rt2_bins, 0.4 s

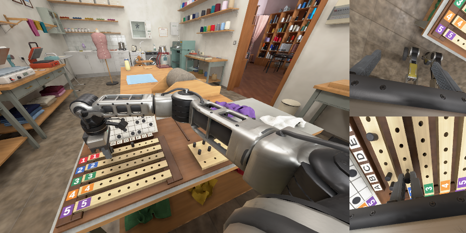R 508 -22 69, 0 0 -100, -97 26 0, 12. L 333 228 183, 0 0 -100, 0 -100 0, 110. Base. Head -36 33. Camera 112 -52 438, 68 -49 -55, -59 -81 0

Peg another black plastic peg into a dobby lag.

0 128 127 115 128 128 128 255 128 128 128 128 128 128 0 128 128 128 128 128
